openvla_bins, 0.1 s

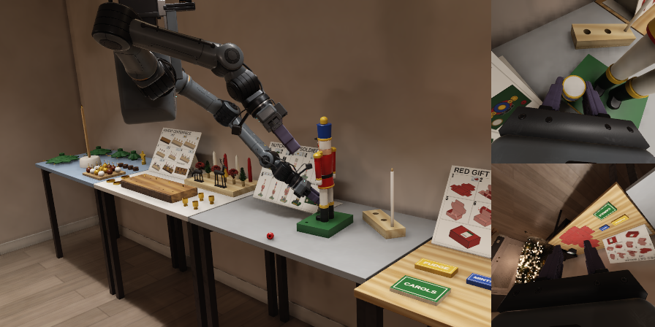R 123 -42 1256, 63 77 -7, 8 2 100, 41. L 323 159 2083, 80 60 0, -18 24 -95, 39. Base. Camera 1532, -7 -97 -23

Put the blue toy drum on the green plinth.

128 128 128 128 128 128 111 130 130 127 128 128 128 78 128 128 128
